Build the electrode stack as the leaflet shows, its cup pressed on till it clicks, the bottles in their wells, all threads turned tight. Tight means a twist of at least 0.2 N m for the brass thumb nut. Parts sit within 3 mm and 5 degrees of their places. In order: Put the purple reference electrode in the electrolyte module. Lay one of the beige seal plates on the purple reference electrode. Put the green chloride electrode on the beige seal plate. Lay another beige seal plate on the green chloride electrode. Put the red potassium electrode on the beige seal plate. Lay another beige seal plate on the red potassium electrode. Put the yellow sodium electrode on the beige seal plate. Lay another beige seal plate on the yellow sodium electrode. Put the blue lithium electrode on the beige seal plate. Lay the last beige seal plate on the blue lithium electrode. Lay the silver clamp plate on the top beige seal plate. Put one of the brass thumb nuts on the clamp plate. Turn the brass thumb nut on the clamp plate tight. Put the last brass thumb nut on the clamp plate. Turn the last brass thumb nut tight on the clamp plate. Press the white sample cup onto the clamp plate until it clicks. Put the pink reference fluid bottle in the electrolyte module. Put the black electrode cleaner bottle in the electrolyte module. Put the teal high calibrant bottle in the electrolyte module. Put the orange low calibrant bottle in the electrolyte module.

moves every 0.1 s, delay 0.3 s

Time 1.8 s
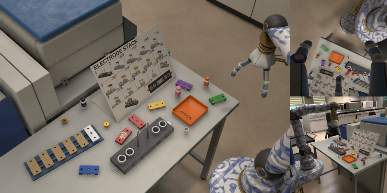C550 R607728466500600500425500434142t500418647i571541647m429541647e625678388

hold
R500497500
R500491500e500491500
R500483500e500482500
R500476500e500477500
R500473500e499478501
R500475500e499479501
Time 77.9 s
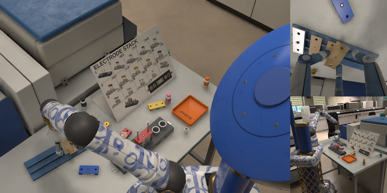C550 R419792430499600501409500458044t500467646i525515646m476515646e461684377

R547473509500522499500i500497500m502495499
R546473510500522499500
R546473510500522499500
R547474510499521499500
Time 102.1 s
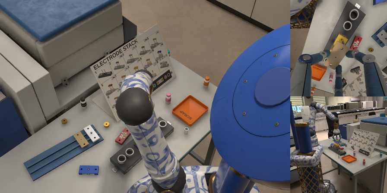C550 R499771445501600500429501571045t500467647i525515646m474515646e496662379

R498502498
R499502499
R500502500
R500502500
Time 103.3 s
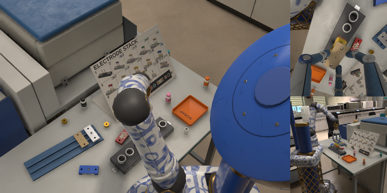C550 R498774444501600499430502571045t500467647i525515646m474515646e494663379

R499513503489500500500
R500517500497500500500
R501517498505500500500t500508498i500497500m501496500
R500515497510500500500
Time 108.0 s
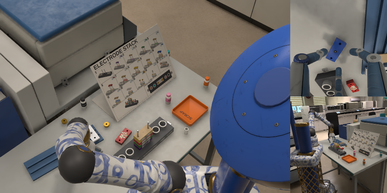C550 R442801413500600500502500600065t500459646i535520646m465520646e459688351

R500507500e497503502
Re499501501
hold
Rt500502500i498499500m502499500
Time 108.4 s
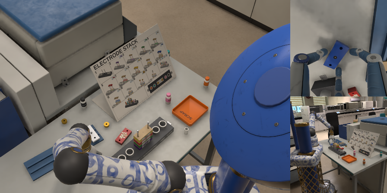C550 R442809413500600500502500600065t500459646i535520646m465520646e455692353

Rt500504500i496498500m504498500
Rt500504500
Rt500504500i496498500m504498500
Rt500504500i496498500m504497500
Rt500504500m504497500
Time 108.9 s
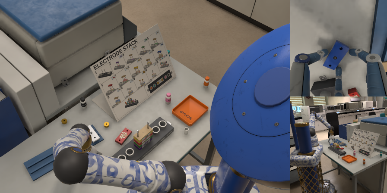C550 R442809413500600500502500600060t500462646i533519646m467519647e454693353

Rt500504500i497498500m504498500
Rt500499500i497498500m504498500
Rt500499500i496498500m501499500
Rt500501500i500499500
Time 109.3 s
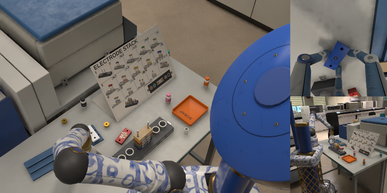C550 R442809413500600500502500600051t500466646i529517646m471517647e454693353

Rt500506499i497498499m505497498
Rt500507498i495497498m507495497
Ri494496498
Rt500506498
Rm504496499
Ri497496499
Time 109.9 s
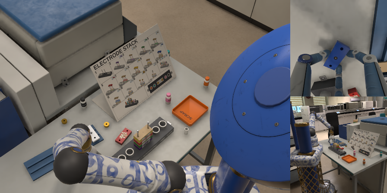C550 R442809413500600500502500600046t500467646i526516646m475516646e454693353

hold
R500498500
R501487501
R505475503500498500500
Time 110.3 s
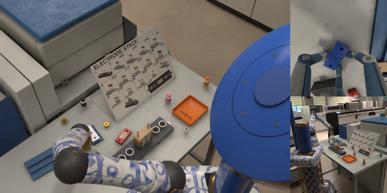C550 R442809413500600500502500600044t500467646i524515646m476515646e454693353

R515465507500494500500
R525461513500489499500
R531461516500485499500
R533462518500484499500i498495499m502495499
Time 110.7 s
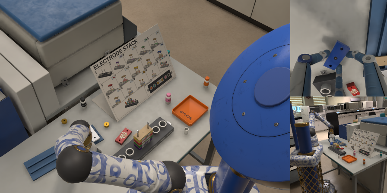C550 R444802414499600500500500600044t500467646i524515646m476515646e457689352

R535463518500484499500e529476508
R535463519500484499500e529478508
R535464519500484499500e530480508
R536464519500484499500e530481509
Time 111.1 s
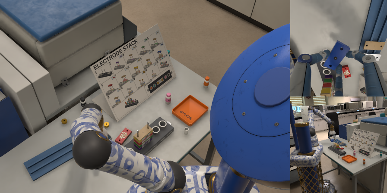C550 R457785421499600500480500598044t500467646i524515646m476515646e469677355

R537466520500484499500e529484509
R538469521500484499500
R540477524500484499500
R543486526500484499500
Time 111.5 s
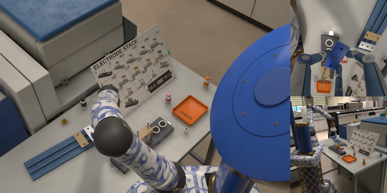C550 R472770429499600500458499591044t500467646i524515646m476515646e483667359

R544498528500485499500
R541508526500486499500
R530514519500490499500
R517516511501495499500
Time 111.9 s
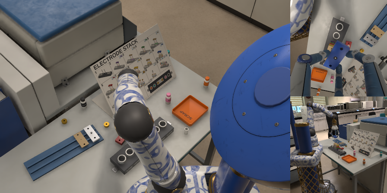C550 R489762439499600500438499579044t500467646i524515646m476515646e496662366

R507511505
R502504502
hold
Rt500507498m501495499
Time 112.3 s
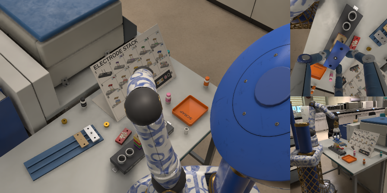C550 R500768446499600500429500571044t500467646i524515646m476515646e501660377

hold
R499500499500500499500
R497501498t500507499i497498499m505497499
R496501497
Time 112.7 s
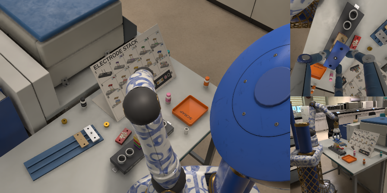C550 R500768446500600500429500571044t500467646i524515646m476515646e500661378

R496501497
R497501497
R497502497
R498502498
